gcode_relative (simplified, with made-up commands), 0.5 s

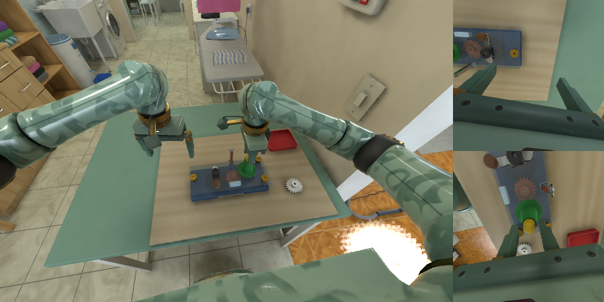R 442 -145 169, 1 0 -100, 100 -3 1, 36. L 456 91 220, -2 0 -100, 21 98 0, 110. Base. Head -10 51. Camera 131 -14 600, 62 -11 -78, -18 -98 0

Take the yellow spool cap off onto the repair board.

T1 G91 G1 X0.2 Y0.0 Z-3.2 A0.0 B0.1 C0.0 S0.0
